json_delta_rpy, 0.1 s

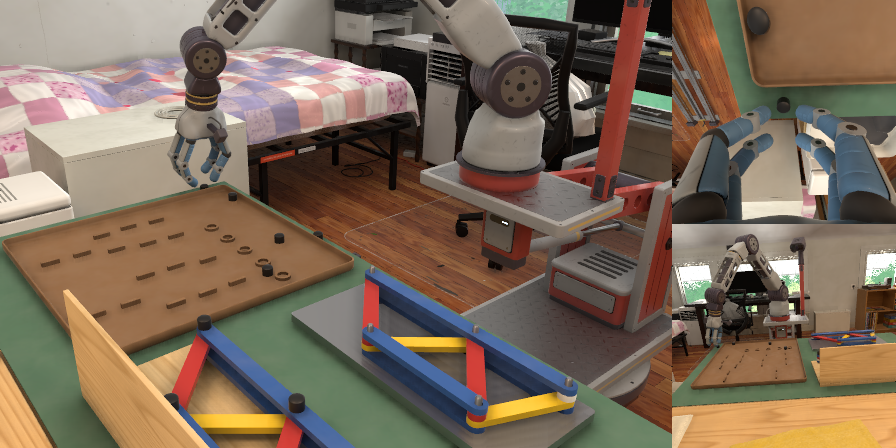R 800 -361 34, 0 -21 -98, 100 0 0, 27, tips 19 -22 147, 18 21 147, -18 21 146, -18 -21 147. Base. Camera 1381 802 508, -57 -71 -42, -78 62 1

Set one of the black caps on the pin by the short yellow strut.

{"arm": {"position": {"x": 0.5, "y": 0.4, "z": -2.9}}}
